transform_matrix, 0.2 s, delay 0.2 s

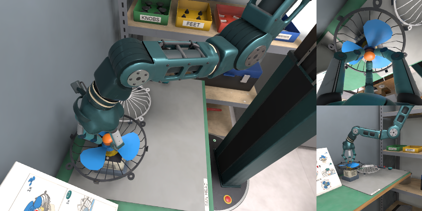R 517 198 153, 0 0 -100, -97 -26 0, 29, tips 0 -22 153, 20 11 152, -21 12 152. Base. Camera 418 427 578, -6 -63 -77, -100 0 8
matrix: 0.262 -0.965 0.001 0.517 -0.965 -0.262 0.000 0.198 0.000 -0.001 -1.000 0.153; gripper: 0.029; thumb: 0.000 -0.022 0.153; index: 0.020 0.011 0.152; middle: -0.021 0.012 0.152
base: 0.000 0.000 0.000

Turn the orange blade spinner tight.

matrix: -0.231 -0.973 -0.003 0.517 -0.973 0.231 0.002 0.198 -0.001 0.003 -1.000 0.153; gripper: 0.024; thumb: 0.000 -0.019 0.152; index: 0.017 0.010 0.152; middle: -0.017 0.009 0.153
